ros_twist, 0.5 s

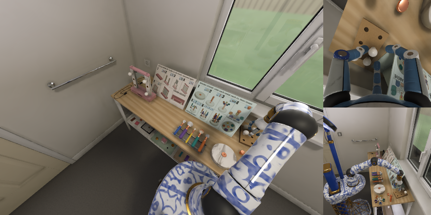R 574 -277 116, 0 0 -100, 11 99 0, 46, tips 0 -31 146, 27 15 146, -27 15 146. Base. Head 22 50. Camera 12 179 803, 60 24 -77, 38 -93 0

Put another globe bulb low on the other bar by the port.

twist: {linear: {x: 0.068, y: -0.006, z: -0.039}, angular: {x: 0.00, y: 0.00, z: 0.00}}
gripper: {position: 0.046}
thumb: {thumb_x: 0.000, thumb_y: 0.000, thumb_z: 0.000}
index: {index_x: 0.000, index_y: 0.000, index_z: 0.000}
middle: {middle_x: 0.000, middle_y: 0.000, middle_z: 0.000}
cmd_vel: {linear: {x: 0.000, y: 0.000}, angular: {z: 0.000}}
head: {pan: 0.00, tilt: 0.00}
